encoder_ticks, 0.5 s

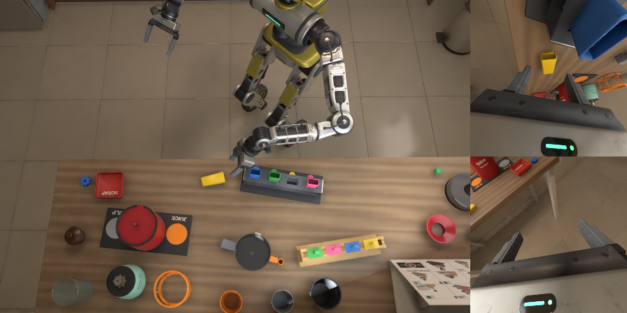R joints 100 93 -104 131 56 -42 -140, 453 -326 991, 77 16 -62, 21 -98 0, 110. L joints 63 53 -66 94 62 -60 -6, 578 251 895, 54 -18 -82, 65 71 27, 66. Torso joints 386. Base. Camera 879 595 2288, -23 -25 -94, -71 70 -1
3185,3109,864,3538,2688,1565,456,110,2761,2650,1300,3122,2749,1360,1980,66,386,0,0,2048

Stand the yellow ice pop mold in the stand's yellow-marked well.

3185,3109,864,3538,2688,1565,456,110,2749,2603,1339,2984,2882,1355,1997,66,386,0,0,2048
